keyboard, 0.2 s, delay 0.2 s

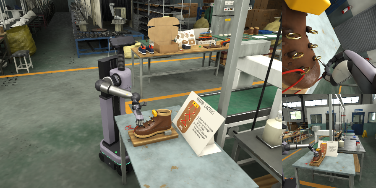R -19 839 1198, -15 99 -9, 39 -2 -92, 0, tips 15 32 90, 16 44 91, 6 36 58, -8 35 51. Base. Camera 968, 0 44 90, 100 1 0

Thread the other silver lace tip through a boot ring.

> d6 f2 w2 i1 q1 l2
